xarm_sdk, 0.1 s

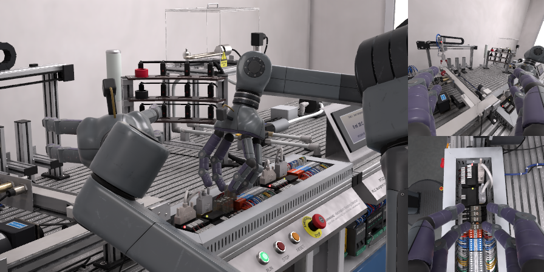R 592 -143 86, 0 42 -91, 100 -1 0, 44, tips 22 -32 176, 22 32 176, -22 21 175, -22 -21 175. L 567 252 285, 78 -62 -7, -62 -79 6, 151, tips 22 88 176, 22 -88 176, -22 -88 176, -22 88 176. Camera -191 1015 517, 57 -79 -22, -81 -59 -1
right.set_servo_cartesian([591.9, -142.8, 86.2, 180.0, -25.1, 89.7])
right.set_gripper_position(250)
right.move_thumb(22.1, -32.1, 175.9)
right.move_index(22.1, 31.6, 176.0)
right.move_middle(-22.1, 20.7, 175.2)
right.move_ring(-22.1, -20.6, 175.3)
left.set_servo_cartesian([566.9, 251.8, 284.8, 138.7, -84.6, 3.0])
left.set_gripper_position(850)
left.move_thumb(22.1, 87.6, 175.9)
left.move_index(22.1, -87.7, 175.8)
left.move_middle(-22.1, -87.7, 175.8)
left.move_ring(-22.1, 87.7, 175.8)

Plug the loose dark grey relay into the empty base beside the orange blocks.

right.set_servo_cartesian([592.0, -142.8, 81.0, 179.9, -25.1, 89.7])
right.set_gripper_position(252)
right.move_index(22.1, 32.1, 175.8)
right.move_middle(-22.1, 11.0, 172.2)
right.move_ring(-22.1, -10.4, 171.9)
